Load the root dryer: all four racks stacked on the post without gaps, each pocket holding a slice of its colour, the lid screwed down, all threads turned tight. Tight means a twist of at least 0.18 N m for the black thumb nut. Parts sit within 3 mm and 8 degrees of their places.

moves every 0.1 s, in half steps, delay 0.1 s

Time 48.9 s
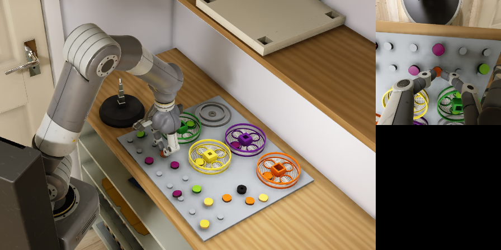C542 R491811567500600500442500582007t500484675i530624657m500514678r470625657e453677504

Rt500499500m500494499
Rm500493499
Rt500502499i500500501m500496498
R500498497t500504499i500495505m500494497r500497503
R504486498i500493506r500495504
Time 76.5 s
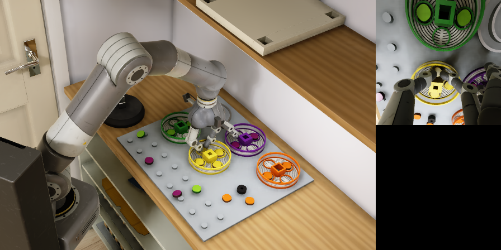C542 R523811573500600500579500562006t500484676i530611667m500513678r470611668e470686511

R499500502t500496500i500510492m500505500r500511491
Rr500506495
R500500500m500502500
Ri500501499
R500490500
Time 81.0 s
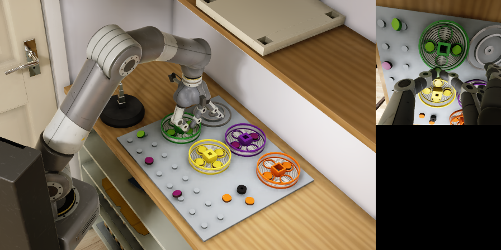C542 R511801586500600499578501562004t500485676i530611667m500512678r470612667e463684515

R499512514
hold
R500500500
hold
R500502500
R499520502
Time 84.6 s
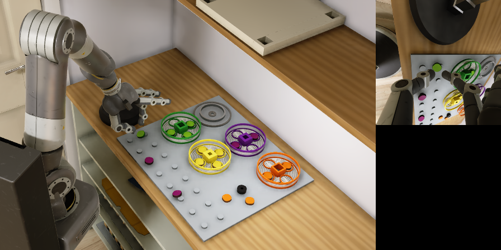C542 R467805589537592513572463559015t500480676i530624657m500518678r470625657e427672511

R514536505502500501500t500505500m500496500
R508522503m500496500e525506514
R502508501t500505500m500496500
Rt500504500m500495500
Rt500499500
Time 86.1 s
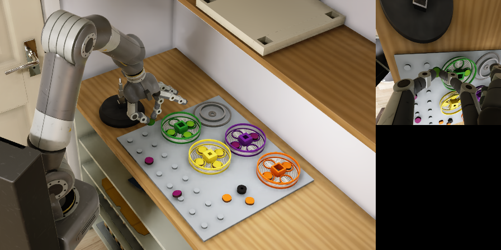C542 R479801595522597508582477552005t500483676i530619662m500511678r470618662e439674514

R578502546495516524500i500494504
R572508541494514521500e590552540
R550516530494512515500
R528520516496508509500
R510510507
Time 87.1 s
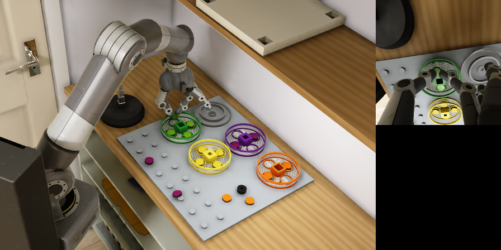C542 R500804607500600499592500539005t500483676i530610668m500511678r470612667e465688527

R505536504502500501500
R503534502
R502520501r500499501
Rt500502499i500504498m500498499r500502498
R500504500t500499499i500510493m500503499r500509493
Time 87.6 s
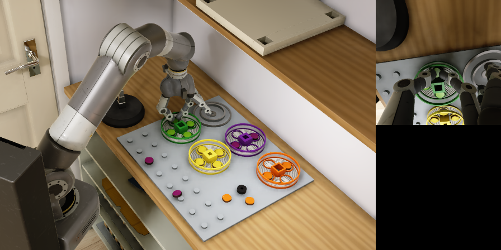C542 R500811608500600500592500539005t500483676i530611667m500511678r470611667e468691529

Rt500497500i500512490m500506500r500513490
Rt500496500i500510492m500507500r500510492
Rm500505500r500506495
Rm500502500
R500498500
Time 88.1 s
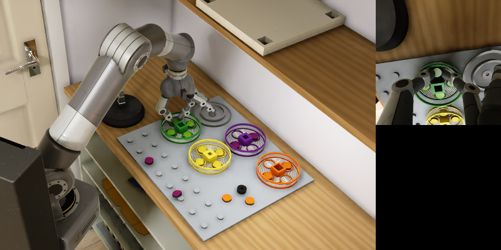C542 R500811608500600500592500539015t500480676i530625657m500518678r470624658e468691529

R500490500
R498480499500504500500
R494468488500518500500
R489460472500534500500
R481462448500546500500
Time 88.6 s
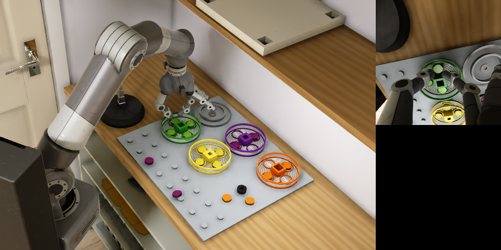C542 R499806606500600500595500530015t500479676i530625657m500518678r470624657e466689527

R473472430500554500500
R469484419499558502500
R467492418499558502500e444464455
R470498417497558500500e442470457
R470500417497558500500e439474461
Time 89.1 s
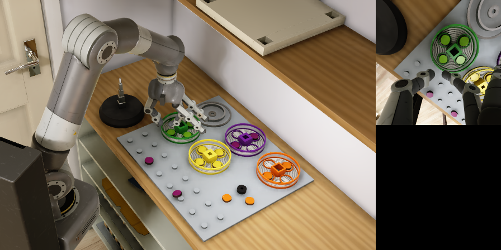C542 R492800588500600501598500482015t500479676i530625657m500518678r470624657e450677516

R467500418499558502500e436476462
R469500419500556500500
R470506420500554500500
R473512430499550502500
R482518451497540500500
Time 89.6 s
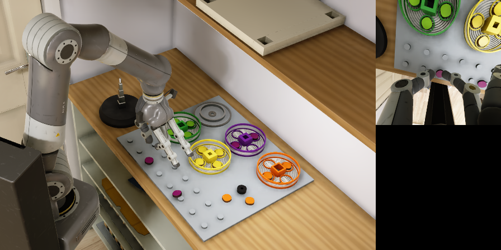C542 R482801562500600501570500429015t500479676i530625657m500518678r470624657e431671505

R490520473497526500500
R496512489
R500504497500502500500
R500500500500500500500
hold
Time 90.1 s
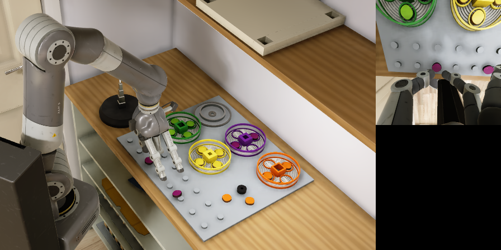C542 R480804557500600500557500418015t500479676i530625657m500518678r470624657e428671504

R500502503
R502518504
R502532504t500504500m500496500
R502532501t500505500m500495500
R500522500t500505500m500495500
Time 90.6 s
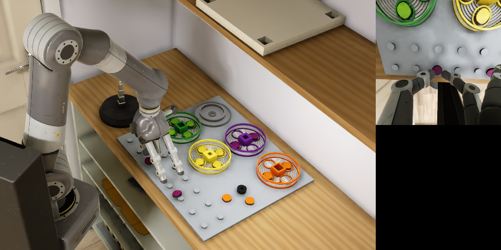C542 R481809558500600500557500418013t500481676i530625657m500517678r470624657e432671505

R498510499t500505500m500495500
R498506499t500505500m500494500
Rt500505500
Rt500500499m500493499
R500506500t500502499m500495498
R500498500t500504498i500497503m500492497r500495504
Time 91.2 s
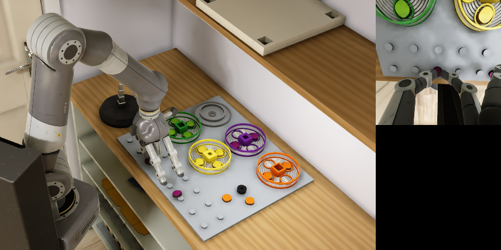C542 R481810558500600500557500418006t500485677i530625657m500514680r470624657e433672506

R500488500500502500500i500495504m500493497r500493506
R508472503500510500500i500494505r500493506
R520460510500520500500i500495504r500493505
R540462520500528500500i500494505r500493505
R557470528499532502500
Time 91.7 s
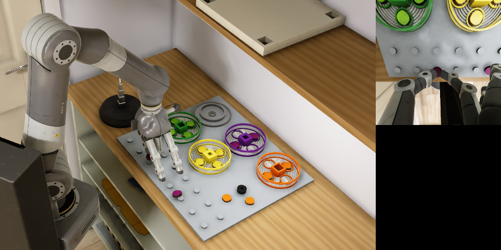C542 R482806558500600500553500415006t500484676i530620661m500513679r470618662e431671505

R564482531499534502500
R568492533500534500500i500499500r500498502
R568496533501534498500
R568498533501536498500
R568500533500534500500i500497502
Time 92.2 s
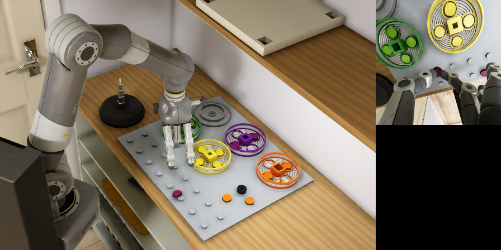C542 R498800566499600500523500403006t500484676i530614666m500513679r470612667e443674510

R568502533500534500500e556524522
R568500533500534497500
R568500533501534498500
R566500535501534498500
R568500533501534498500
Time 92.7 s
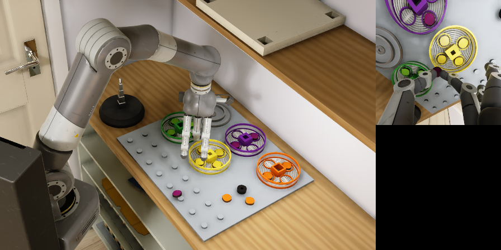C542 R519800577499600500486500401006t500484676i530611667m500513679r470611668e458681517

R568500533501534498500
R568500533501534498500
R568502533498534499500
R568502533498534499500
R565506534501534498500e541544528
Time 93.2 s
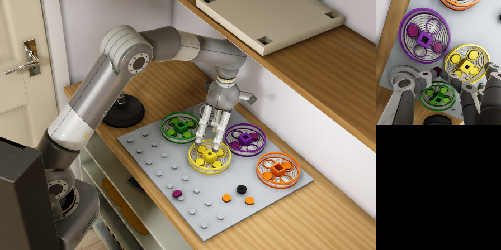C542 R539800586499600499454499411006t500484676i530611668m500513679r470611668e470692527

R558510529501530498500e539544524
R544514518501524498500
R525518514501516498500
hold
R502502501
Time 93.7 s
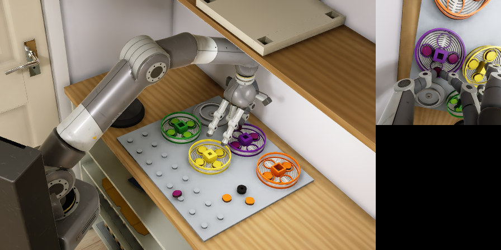C542 R552803593499600499432499426006t500484676i530611668m500513679r470611668e480703534

R500498500501500498500
R500500500
hold
R500502500
R500518500
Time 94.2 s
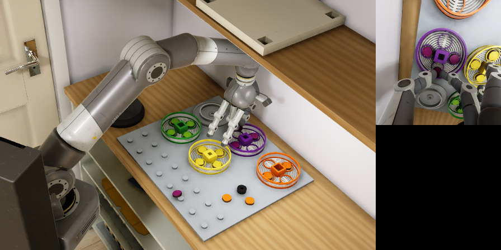C542 R553804593500600500432500427006t500484676i530611668m500513679r470611668e480703534

R500536500499500502500
R500534500
R500522500r500501499
R500508500t500502499i500503498m500496498r500504497
R500504500t500498500i500509493m500501499r500510493
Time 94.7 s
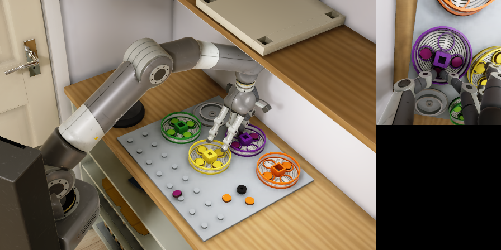C542 R553810593499600499432499427006t500484676i530611668m500513679r470611668e481706536

Rt500496500i500513490m500505499r500512490
Rt500496500i500511491r500510492
hold
hold
R500490500
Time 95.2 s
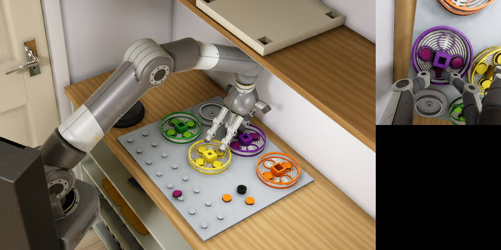C542 R553811593499600499432499427014t500480676i530624658m500517678r470625657e481706536

R497480498498498499500
R488464486497490498500
R476454472495480496500
R460460450495470494500
R445474431492466494500e449434449
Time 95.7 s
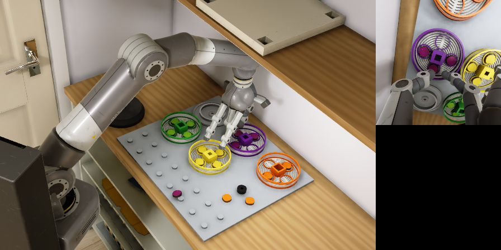C542 R551805591500600498436499423015t500480676i530624657m500518678r470625657e477700533

R438486423491466496500
R439494421491466496500
R438498423491466496500
R436498422488466496500
R436500422488466496500
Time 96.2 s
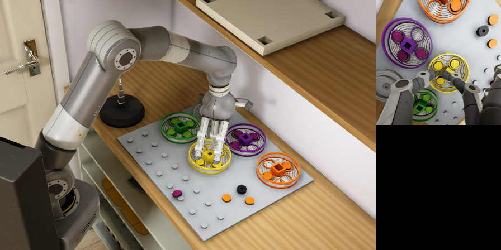C542 R534800569509599492467495406015t500480676i530624657m500518678r470625657e461683520

R438500423488466496500
R437500420487466498500
R437500420487468498500
R438500423486468499500
R438500423486468499500
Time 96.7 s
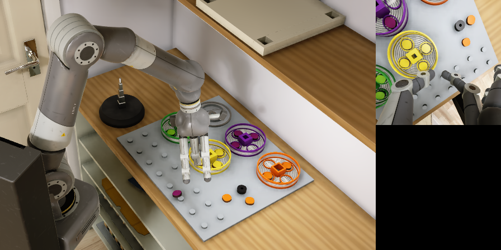C542 R516800547518597486500485401015t500480676i530624657m500518678r470625657e441673509

R441506425484468498500
R445512431486470499500
R460520453490478500500
R478524473492486501500
R491516488494492501500
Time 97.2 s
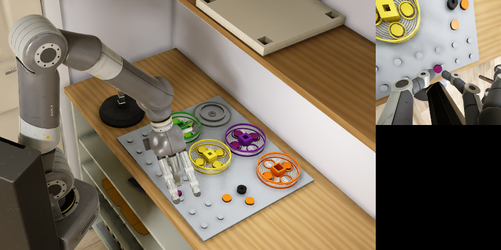C542 R501802529524595480526474407015t500480676i530625657m500518678r470625657e424670500

hold
hold
hold
R506520499499502502500
R512538497t500505500m500496500
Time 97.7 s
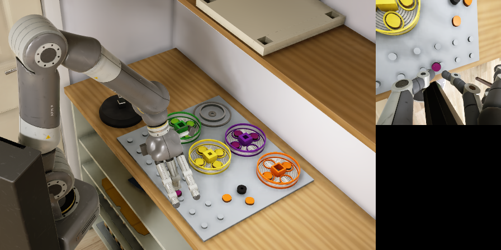C542 R500805526525595479531472409015t500480676i530625657m500518678r470625657e425670501

R512534497499500502500t500506500m500495500
R505522496
Rt500506500m500495500
R500504497t500505500m500495500
Rt500501500m500499500
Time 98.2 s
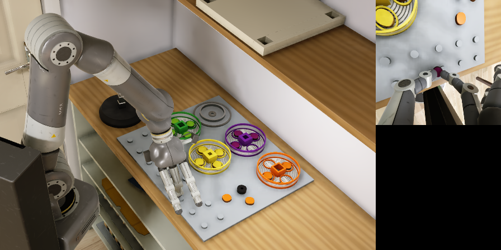C542 R502811526524595478531471409006t500485676i530625657m500514678r470625657e432671504

Rt500503498i500497503m500495498r500498501
Ri500495505r500496504
R498498499i500493506r500495504
R498486503500502500500i500493506r500492506
R509466512504510501500
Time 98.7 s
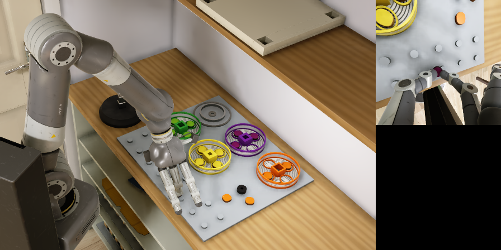C542 R502811526524595478531471409005t500486676i530621661m500513678r470621660e432671504

R524452521510520500500i500496503r500493505
R546456535512528501500i500498501r500495504
R564470551513532502500
R574484558513532502500i500498501r500497502
R575492559513532502500i500496503e572520524
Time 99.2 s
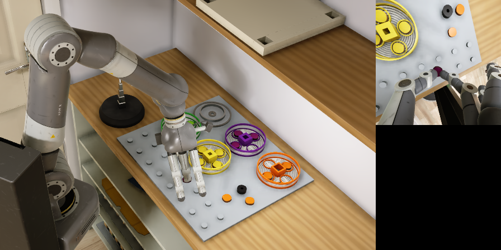C542 R511801534519597482511480403005t500486676i530614665m500513678r470612667e434671505

R574498561513534502500e575524524
R574500558513534502500e572528527
R574500561512534501500e568530529
R573500560512534501500
R575500559510534503500
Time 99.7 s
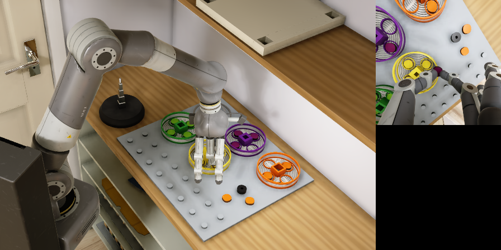C542 R532800551511599488479491403005t500486676i530611668m500513678r470610668e455679513

R575500559512534504500
R574502558512534504500
R574502558510534503500
R571504559509532504500
R567508553508530503500
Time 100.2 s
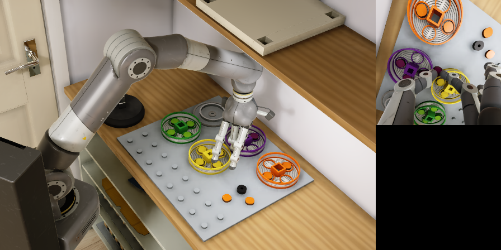C542 R551800566504600495451497413005t500486676i530610668m500513678r470610668e473692523

R551514539506524502500e546550519
R530518523506516502500
R513512510504508501500
hold
hold
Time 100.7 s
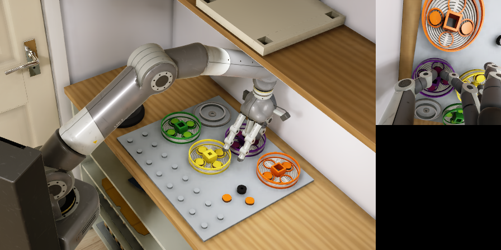C542 R564804577499600500432499427005t500486676i530610668m500513678r470610668e484704528

hold
hold
hold
R498520499
R497538498
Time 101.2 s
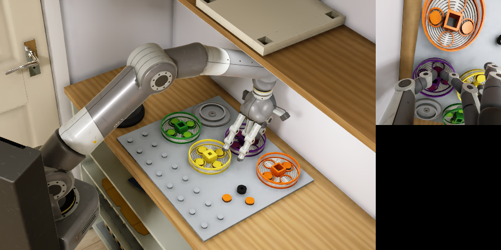C542 R564804577500600500432500427005t500486676i530610668m500513678r470610668e484704528

R498534499
R500518500
R500508500t500501499i500504497m500498498r500504497
R500504500t500497500i500510492m500502500r500510493
Rt500494500i500513490m500504500r500513490
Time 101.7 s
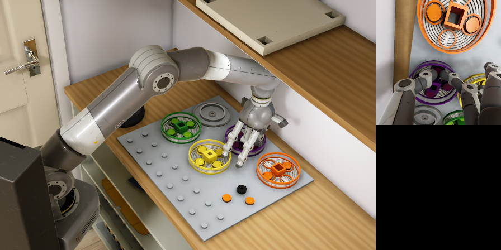C542 R564811576500600500432500427005t500485676i530612667m500513678r470612667e485706529

Ri500511491m500505500r500511491
Rm500504500r500506495
Rm500502500
Ri500503497
R500492500
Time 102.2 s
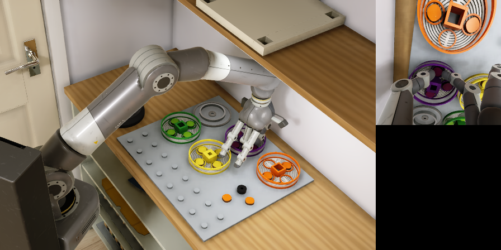C542 R564811576500600500432500427015t500480676i530622659m500518678r470625657e485706529

R500480497500498500500
R494464485500492500500
R484456468500486500500
R473462442500478500500
R466472422500474500500
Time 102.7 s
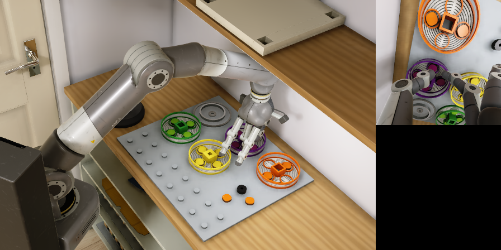C542 R562803571500600500438500421015t500480676i530623659m500518678r470625657e482701526

R462484411499474502500e465452444
R462494411499474502500e467458445
R462500411499474502500e464462451
R462500411499474502500e462466454
R460498410499472502500e461468456
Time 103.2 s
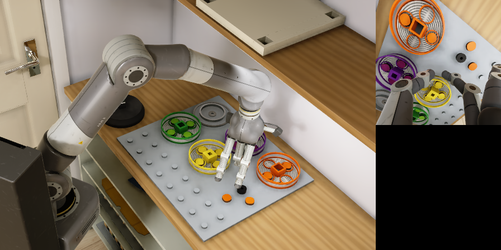C542 R551800547500600500461500408015t500480676i530623659m500518678r470625657e472688511

R462500411499474502500
R464506415499476502500
R466514422499476502500
R477520445499482502500
R487522470500488500500i500503497
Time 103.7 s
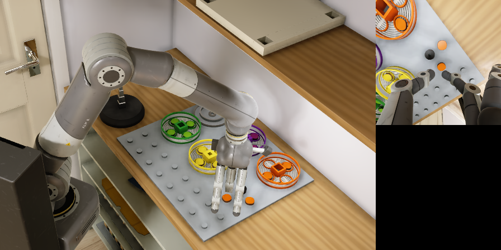C542 R541802524500600500484500401015t500480676i530623659m500518678r470625657e461680501

R496516489
hold
hold
hold
R500522503
R502544504t500504500i500502498m500497500
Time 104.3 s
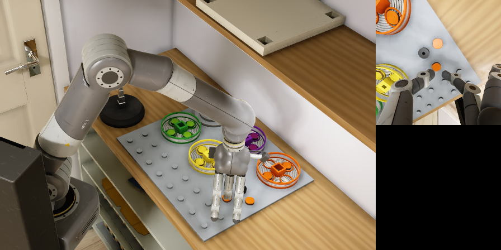C542 R540805521500600500488500401015t500480676i530622659m500518678r470625657e461680499

R503540502t500505500m500496500
R500524500t500505500m500496500
R498510499500500500500t500505500i500503497m500496500
Rt500504500m500496500
Rt500504500m500501500
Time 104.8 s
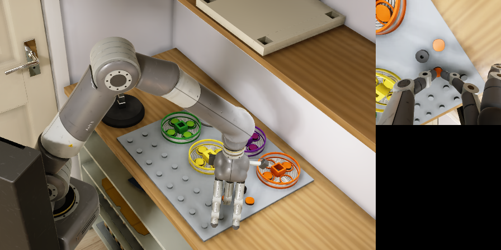C542 R540812522500600500488500401007t500485676i530621660m500515678r470625657e465682500

Rt500501500m500498499
R498504499t500502499i500501499m500495498r500496504
R498496499i500499501r500494505
R500486500500502500500i500498501r500493506
R510464510500510500500i500498501r500495504e490494497
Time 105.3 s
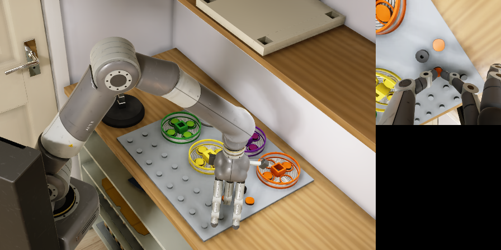C542 R540812522500600500488500401005t500486676i530619662m500514678r470622660e465682500

R520446523500520500500r500495504e493496502
R542450541500528500500i500494504r500496503
R559466562499532502500
R570484573499534502500
R572494574500536500500i500497502r500498502
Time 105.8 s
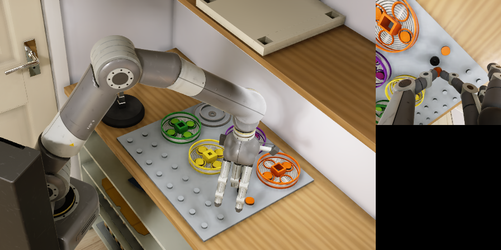C542 R549801531500600500468500405004t500486676i530614665m500513678r470615665e467684504

R569498575501536498500
R569500575500534497500e554552541
R569504572500532497500i500499501r500503498
R563510565501530498500
R547516548501524498500
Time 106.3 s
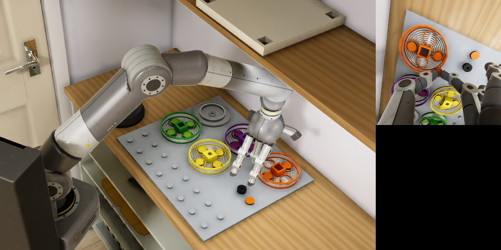C542 R567800550499600499440499420004t500486676i530611667m500513678r470613667e483698516

R527518528501516498500
R512512511
hold
hold
hold
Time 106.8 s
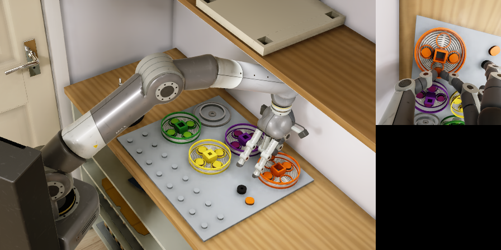C542 R576804559499600500428499430004t500486676i530610668m500513678r470615665e489707522

hold
R500520500
R501538498
R503536500
R500520500
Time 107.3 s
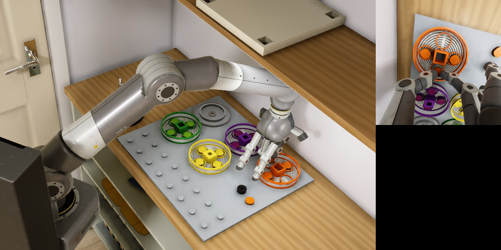C542 R576808559500600500428500430004t500486676i530610668m500513678r470615665e490708522

R498508499t500500499i500504497m500498499r500504497
Rt500496500i500510493m500502500r500505496
Rt500494500i500513490m500504500r500509492
R500500500i500510492m500505501r500505495
Rr500505496
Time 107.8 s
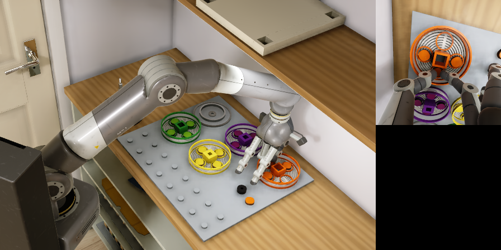C542 R576811559500600500428500430006t500484675i530617663m500514678r470619662e491709522

Ri500504496m500502500r500505496
R500498500r500503497
R500490500r500504496
R498480499i500504496r500502498
R494468488500502500500
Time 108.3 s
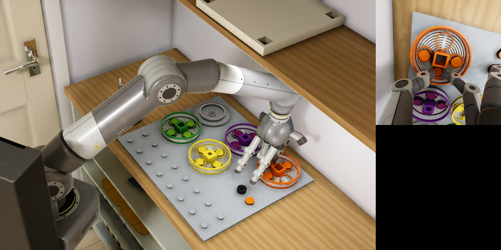C542 R576810559500600500428500430015t500480676i530622659m500518678r470623659e490708522

R486458475500504500500
R476460452500504500500
R466472432500506500500i500503497e466450459
R461484423500506500500e464452455
R459492419499506502500i500504496e463456460
